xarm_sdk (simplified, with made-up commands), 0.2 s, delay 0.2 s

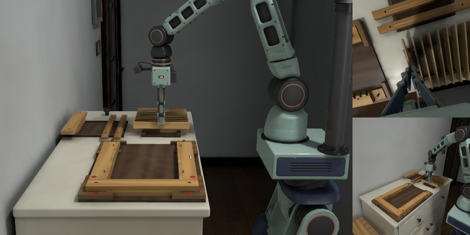R 424 -128 53, 0 0 -100, 0 -100 0, 4. Base. Camera 397 1505 480, -1 -97 -25, -100 1 1
arm.set_servo_cartesian([424.5, -128.1, 53.2, -179.7, 0.0, 0.2])
arm.set_gripper_position(23)
base.move(0.0, 0.0, 0.0)

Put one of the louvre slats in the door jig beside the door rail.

arm.set_servo_cartesian([430.0, -72.7, 88.7, -174.2, -0.1, 0.2])
arm.set_gripper_position(0)
base.move(0.1, 0.1, 0.0)
